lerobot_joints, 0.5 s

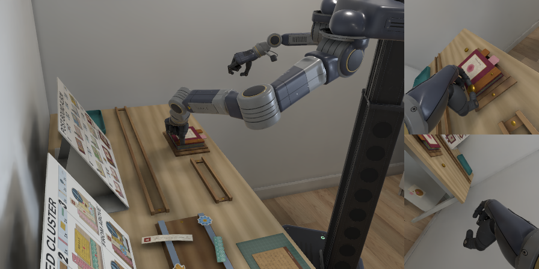R joints 105 75 -102 110 82 -33 -36, 437 -395 141, 33 -17 -93, 83 53 20, 20, tips 16 23 106, 17 72 107, 6 44 74, -10 40 66, -21 39 59. L joints 44 71 -100 70 103 -46 -50, 550 146 33, 0 -1 -100, -42 91 -1, 8, tips 17 -31 106, 18 -62 108, 6 -45 63, -10 -43 56, -22 -42 51. Torso joints 592. Base. Camera 235 1258 639, 19 -88 -44, -97 -23 4
{"right_j1.pos": 105.4, "right_j2.pos": 75.3, "right_j3.pos": -101.5, "right_j4.pos": 109.8, "right_j5.pos": 81.5, "right_j6.pos": -33.3, "right_j7.pos": -35.8, "right_grip.pos": 21, "right_thumb_x.pos": 16.3, "right_thumb_y.pos": 22.8, "right_thumb_z.pos": 106.4, "right_index_x.pos": 16.7, "right_index_y.pos": 71.8, "right_index_z.pos": 107.4, "right_middle_x.pos": 6.3, "right_middle_y.pos": 43.6, "right_middle_z.pos": 74.3, "right_ring_x.pos": -9.9, "right_ring_y.pos": 39.8, "right_ring_z.pos": 66.1, "right_little_x.pos": -21.2, "right_little_y.pos": 39.2, "right_little_z.pos": 59.1, "left_j1.pos": 43.7, "left_j2.pos": 70.5, "left_j3.pos": -100.0, "left_j4.pos": 70.1, "left_j5.pos": 103.3, "left_j6.pos": -46.1, "left_j7.pos": -49.6, "left_grip.pos": 8, "left_thumb_x.pos": 17.3, "left_thumb_y.pos": -30.8, "left_thumb_z.pos": 106.3, "left_index_x.pos": 17.9, "left_index_y.pos": -62.4, "left_index_z.pos": 107.7, "left_middle_x.pos": 6.4, "left_middle_y.pos": -45.0, "left_middle_z.pos": 62.6, "left_ring_x.pos": -10.4, "left_ring_y.pos": -42.7, "left_ring_z.pos": 55.9, "left_little_x.pos": -22.3, "left_little_y.pos": -42.2, "left_little_z.pos": 50.8, "t1.pos": 591.5, "forward.pos": 0.0, "left.pos": 0.0, "turn_left.pos": 0.0}

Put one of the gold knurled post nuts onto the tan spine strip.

{"right_j1.pos": 105.5, "right_j2.pos": 75.2, "right_j3.pos": -101.6, "right_j4.pos": 109.8, "right_j5.pos": 81.5, "right_j6.pos": -33.3, "right_j7.pos": -35.8, "right_grip.pos": 20, "right_thumb_x.pos": 16.2, "right_thumb_y.pos": 22.8, "right_thumb_z.pos": 106.3, "right_index_x.pos": 16.3, "right_index_y.pos": 71.9, "right_index_z.pos": 107.3, "right_middle_x.pos": 6.3, "right_middle_y.pos": 43.5, "right_middle_z.pos": 73.8, "right_ring_x.pos": -9.9, "right_ring_y.pos": 39.8, "right_ring_z.pos": 65.7, "right_little_x.pos": -21.2, "right_little_y.pos": 38.6, "right_little_z.pos": 59.5, "left_j1.pos": 43.4, "left_j2.pos": 70.1, "left_j3.pos": -99.2, "left_j4.pos": 69.3, "left_j5.pos": 103.8, "left_j6.pos": -47.8, "left_j7.pos": -53.1, "left_grip.pos": 0, "left_thumb_x.pos": 17.4, "left_thumb_y.pos": -37.2, "left_thumb_z.pos": 103.5, "left_index_x.pos": 19.9, "left_index_y.pos": -52.0, "left_index_z.pos": 102.6, "left_middle_x.pos": 6.4, "left_middle_y.pos": -44.3, "left_middle_z.pos": 63.1, "left_ring_x.pos": -10.5, "left_ring_y.pos": -42.9, "left_ring_z.pos": 55.8, "left_little_x.pos": -21.9, "left_little_y.pos": -42.2, "left_little_z.pos": 50.8, "t1.pos": 591.4, "forward.pos": 0.0, "left.pos": 0.1, "turn_left.pos": 0.0}
